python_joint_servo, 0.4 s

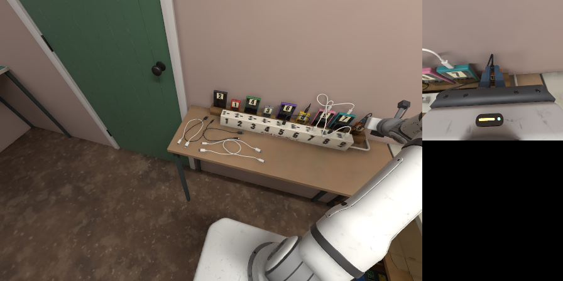R joints 34 45 91 99 28 -122, 735 -328 140, 82 2 -58, 2 -100 0, 8. Torso joints 480. Base. Camera -5 173 705, 59 18 -78, 30 -95 0
arm.servo_j([0.590, 0.784, 1.583, 1.726, 0.492, -2.128])
arm.gripper.move(0.008)
torso.move(0.480)
base.move(0.000, 0.000, 0.000)

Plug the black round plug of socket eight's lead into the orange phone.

arm.servo_j([0.587, 0.802, 1.579, 1.736, 0.485, -2.142])
arm.gripper.move(0.006)
